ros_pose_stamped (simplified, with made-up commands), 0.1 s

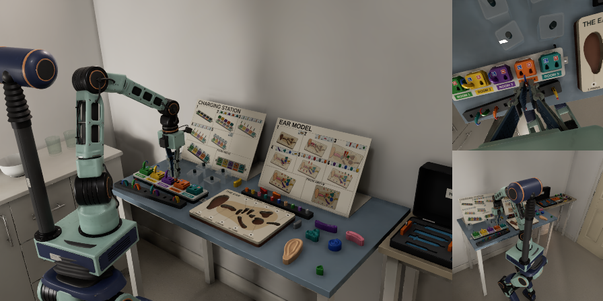R 430 -59 99, -1 0 -100, -24 -97 0, 8. Base. Camera -1003 -1048 935, 81 42 -40, 44 -90 -5
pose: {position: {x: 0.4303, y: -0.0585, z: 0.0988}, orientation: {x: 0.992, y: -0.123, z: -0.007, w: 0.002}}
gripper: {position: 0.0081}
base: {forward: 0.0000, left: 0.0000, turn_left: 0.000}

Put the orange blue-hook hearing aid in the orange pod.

pose: {position: {x: 0.4505, y: -0.0527, z: 0.0948}, orientation: {x: 0.991, y: -0.136, z: 0.002, w: -0.001}}
gripper: {position: 0.0003}
base: {forward: -0.0001, left: 0.0000, turn_left: 0.000}
